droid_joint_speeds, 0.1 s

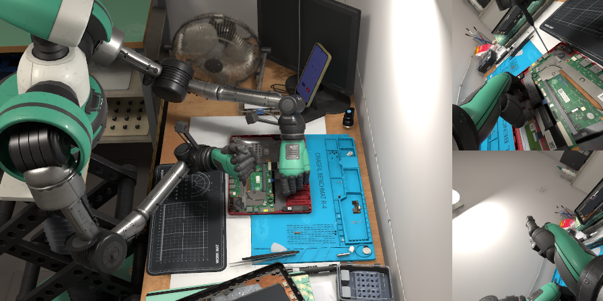R joints 18 11 -54 100 84 83 -2, 498 -58 212, 94 15 31, 10 -98 19, 0, tips 54 100 77, 23 46 56, 5 45 53, -13 42 46, -28 41 44. L joints 53 4 -34 57 60 -81 -68, 555 -10 10, 0 1 -100, 6 100 1, 1, tips 18 -35 106, 18 -59 108, 7 -43 74, -10 -40 65, -21 -39 59. Torso joints 226. Base. Camera 439 -1183 1246, -2 73 -68, 100 -3 -6

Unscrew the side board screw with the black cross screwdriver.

[-0.08, 0.21, -0.04, 0.25, 0.12, -0.26, 0.07, 1.00, 0.000, 0.000, 0.000, 0.000, 0.000, 0.000, 0.000, 0.000, 0.000, 0.000, 0.000, 0.000, 0.000, 0.000, 0.000, 0.00, 0.00, 0.00, 0.00, 0.00, 0.00, 0.00, 0.97, 0.000, 0.000, 0.000, 0.000, 0.000, 0.000, 0.000, 0.000, 0.000, 0.000, 0.000, 0.000, 0.000, 0.000, 0.000, 0.000, 0.000, 0.000, 0.00]
